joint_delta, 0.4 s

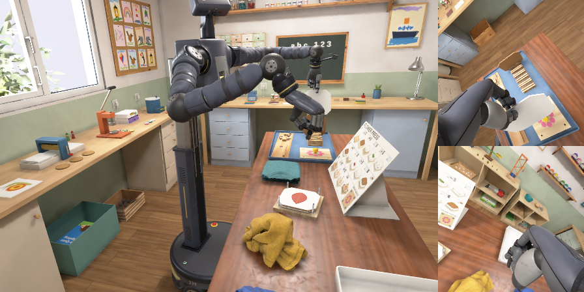R joints 39 58 -18 92 57 -78 11, 585 -445 376, 0 0 -100, 100 0 0, 0, tips 21 44 80, 17 48 125, 6 43 74, -10 40 66, -22 39 60. L joints 89 72 -88 91 79 -96 121, 505 467 361, 11 -42 -90, 19 -88 43, 0, tips 15 -40 124, 23 -53 125, 6 -53 125, -10 -43 56, -22 -41 51. Torso joints 875. Base. Camera 684 -1237 629, -41 85 -34, 90 42 -5

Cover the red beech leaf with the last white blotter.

R499500500500499501500500t500500500i500500500m500500500r500499501l500500500 L500483497534544523560500t502485495i498508497m500506497r500500500l501501501 B500500500
